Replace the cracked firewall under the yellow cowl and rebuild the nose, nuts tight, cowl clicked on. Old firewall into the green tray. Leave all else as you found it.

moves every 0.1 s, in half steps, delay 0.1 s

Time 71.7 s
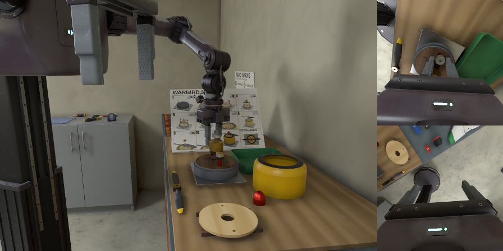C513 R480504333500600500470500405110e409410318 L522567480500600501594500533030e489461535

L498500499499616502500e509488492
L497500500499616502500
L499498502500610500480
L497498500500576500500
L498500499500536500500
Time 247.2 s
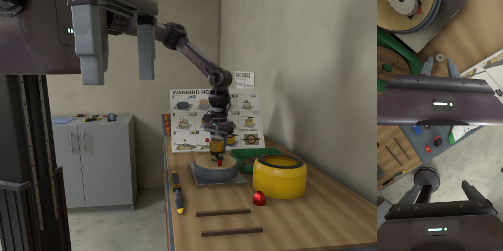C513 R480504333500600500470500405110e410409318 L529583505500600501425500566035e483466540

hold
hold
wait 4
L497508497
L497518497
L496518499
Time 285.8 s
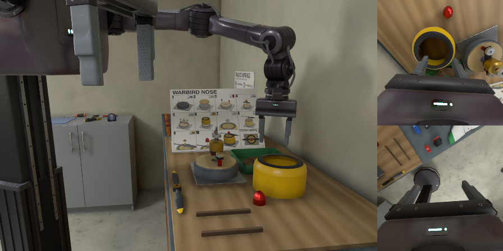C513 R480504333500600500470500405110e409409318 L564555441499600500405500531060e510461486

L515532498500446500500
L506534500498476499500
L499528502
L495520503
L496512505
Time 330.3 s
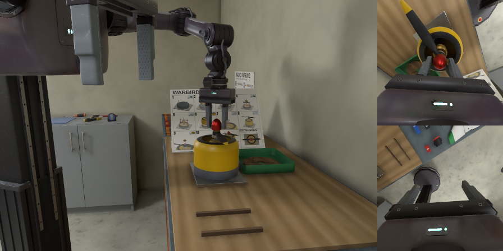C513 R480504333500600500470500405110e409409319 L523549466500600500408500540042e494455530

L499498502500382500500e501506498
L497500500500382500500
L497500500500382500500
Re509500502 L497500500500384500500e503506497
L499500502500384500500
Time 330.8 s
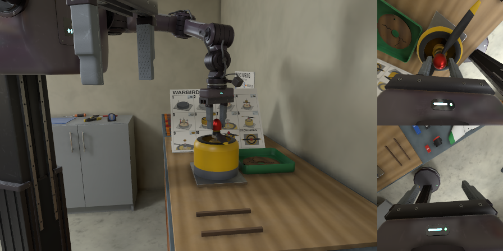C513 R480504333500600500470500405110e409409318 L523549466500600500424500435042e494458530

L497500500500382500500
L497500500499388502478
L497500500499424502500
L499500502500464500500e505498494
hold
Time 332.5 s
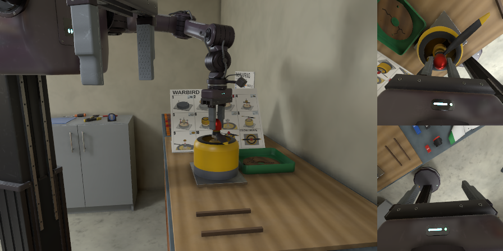C513 R480504333500600500470500405110e409409318 L523549466500600500424500435032e494458530

L497498500500618500500
L497498500498618499500
L497498500498618499500e502490494
L497498500500618500500
L497498500500618500500
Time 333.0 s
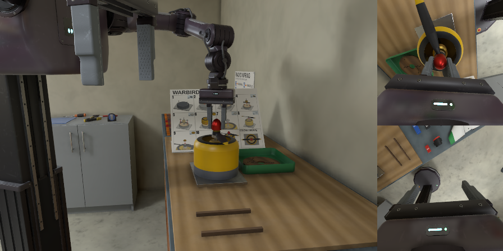C513 R480504333500600500470500405110e409409319 L523549466500600500408500540032e494455529

L497498500500618500500e505486494
L497498500498618499500
L497498500498616499500
L497498500500616500500
L497498500500618500500e505486491
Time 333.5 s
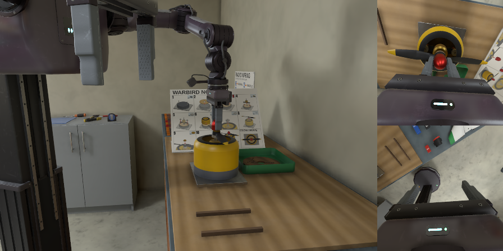C513 R480504333500600500470500405110e410409318 L523549466500600500495500600032e495452529

L497498500498618499500
L497498500498618499500
L497498500500618500500e504486495
L497498500500618500500
L497498500500616500500
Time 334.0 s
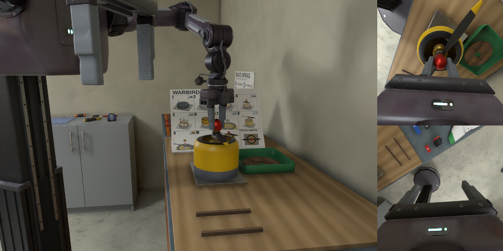C513 R480504333500600500470500405110e409409319 L523549466500600500588500548032e495449527

L497498500500618500500e505482488
L497498500500618500500
L497498500500618500500e503502497
L497498500500610500510
L497498500500576500500
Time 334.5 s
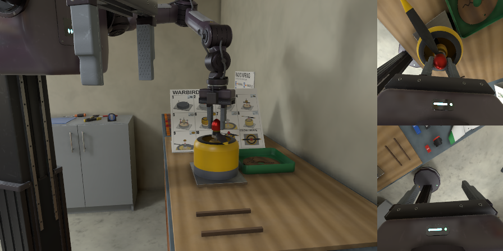C513 R480504333500600500470500405110e409409318 L523549466500600500582500442032e495446526

L497498500500536500500
L499498502500512500500
L499498502
hold
hold
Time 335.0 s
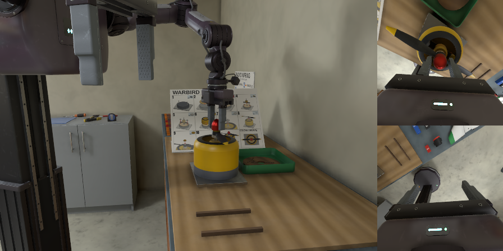C513 R480504333500600500470500405110e409409318 L523549466500600500555500417042e495446526

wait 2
L497498500500450500500
L497496500500400500500
L499496502500384500500
L499498502500384500500e500506503
L497500500500382500500
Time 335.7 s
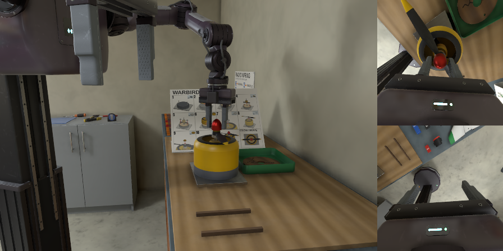C513 R480504333500600500470500405110e409409318 L523549466500600500592500462042e495449527

L497498500500382500500
L497498500500382500500
L497498500500382500500
L496500502500384500500e501504498
L497500503500384500500
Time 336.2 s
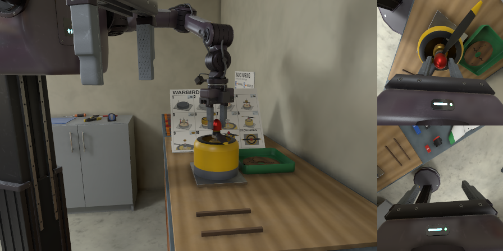C513 R480504333500600500470500405110e409409319 L523549466500600500582500558042e495452529

L500498500500382500500
L497498500500382500500
L497498500500382500500
L497500500502382501500e505504494
L497500500502384501500
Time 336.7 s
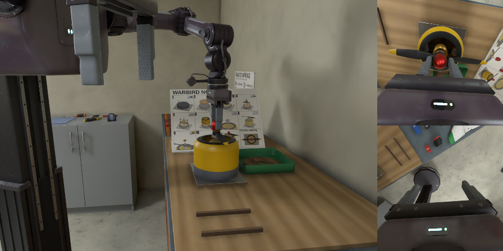C513 R480504333500600500470500405110e409409319 L523549466500600499473501596042e494455530

L498498499500384500500
L499500502500382500500
L497498503500382500500
Re507502501 L496498502500382500500e503504497
L497498500500382500500
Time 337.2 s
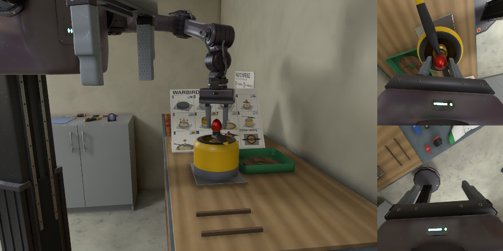C513 R480504333500600500470500405110e409409318 L523549466500600499402500518042e494457530

Re509500502 L498498499500382500500e505500494
L497500500502384501500e505494494
L499500502500384500500
L497502500500382500500e501506498
L497500500500382500500
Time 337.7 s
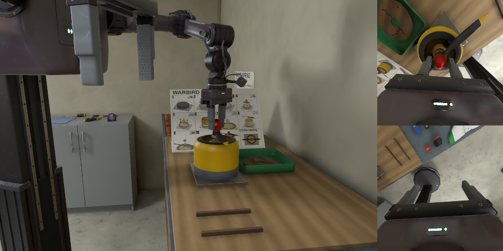C513 R480504333500600500470500405110e409409318 L523549466500600500440500420042e494457530

L499500502500390500478
L499500502500424500500
L497498500500464500500
L497498500500488500500
hold
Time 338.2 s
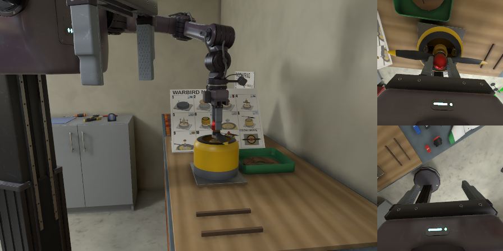C513 R480504333500600500470500405110e410409318 L523549466500600500514500401033e494459530

hold
hold
hold
L497498500500550500500e503490497
L497498500500600500500
L497498500500616500500
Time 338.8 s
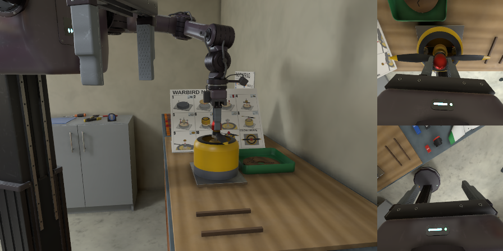C513 R480504333500600500470500405110e409409318 L523549466500600500491500400033e494459530

L497498500500616500500e505490497
L497498500500618500500
L497498500500618500500
L497498500500618500500e505486494
L497498500500618500500
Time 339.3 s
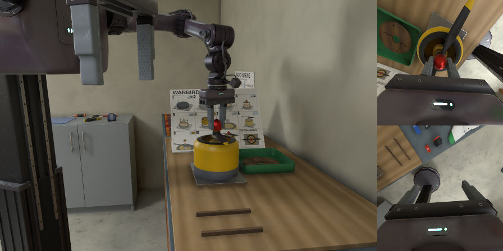C513 R480504333500600500470500405110e409409318 L523549466500600500407500464032e494457530

L497498500500618500500
L497498500500618500500
L497498500500618500500e504488495
L497498500500618500500
L497498500500618500500
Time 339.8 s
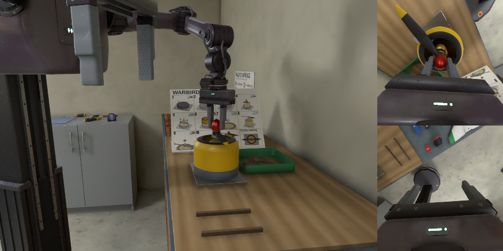C513 R480504333500600500470500405110e410409318 L523549466500600500427500568032e495454529

L497498500500616500500e505488491
L497498500500616500500
L497498500500618500500
L497498500500620500500e505486491
L497498500500618500500
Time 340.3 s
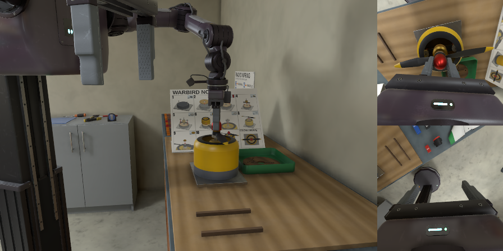C513 R480504333500600500470500405110e409409318 L523549466500600500529500596032e495451528

L497498500500618500500
L497498500500618500500e504484493
L497498500500618500500
L497498500500618500500
L497498500500618500500e503504497
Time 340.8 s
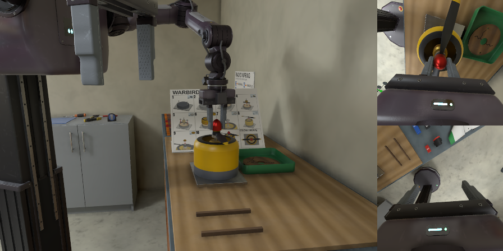C513 R480504333500600500470500405110e409409318 L523549466500600500599500516032e495447527

L497498500500618500500
L497498500499616502500
L497498500500610500510
L497498500500576500500
L497498500500536500500
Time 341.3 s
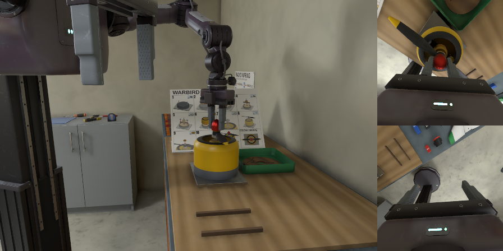C513 R480504333500600500470500405110e409409318 L523549466500600500563500422032e495446526

hold
L497498500500502500500
hold
hold
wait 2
L497498500500454500500e503498497
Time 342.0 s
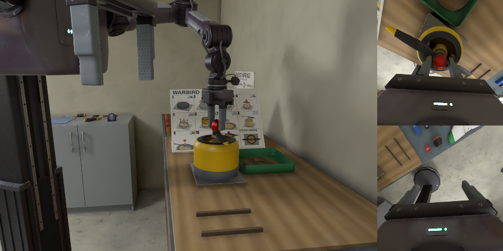C513 R480504333500600500470500405110e409409318 L523549466500600500555500417042e496446526

L497496500500410500500
L497496500500396500500
L499498502500394500500
L499500502500392500500
L497500500500394500500e502508501
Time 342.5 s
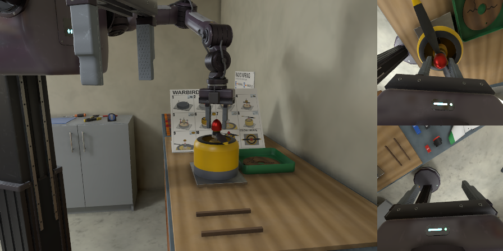C513 R480504333500600500470500405110e409409318 L523549466500600500597500476042e495448527

L497498500500394500500
L497498500500394500500
L497498500500394500500
L497500500500394500500e503506497
L499500502500394500500
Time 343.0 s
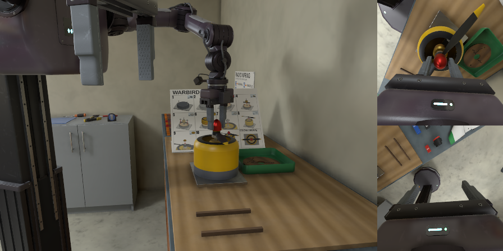C513 R480504333500600500470500405110e409409318 L523549466500600500572500569042e495451528

L499500502500394500500
L497502500500392500500
L497500500500398500478
L497498500500432500500e503498497
L497498500500468500500
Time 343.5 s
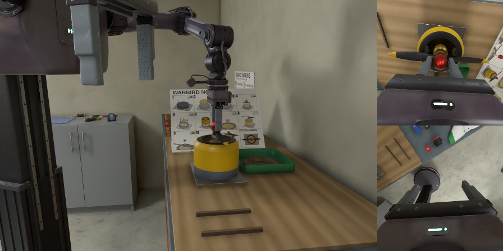C513 R480504333500600500470500405110e409409318 L523549466500600499481501598042e494454529

L497498500500488500500
hold
hold
hold
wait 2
L499498502500546500500
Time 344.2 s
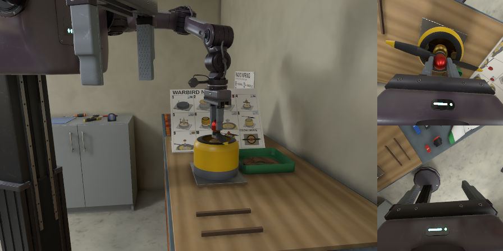C513 R480504333500600500470500405110e409409318 L523549466500600499466501594033e494453529

L499498502501590498500
L499500502501604498500
L500500500500606500500
L498498499500608500500e506488490
L498498499498606499500
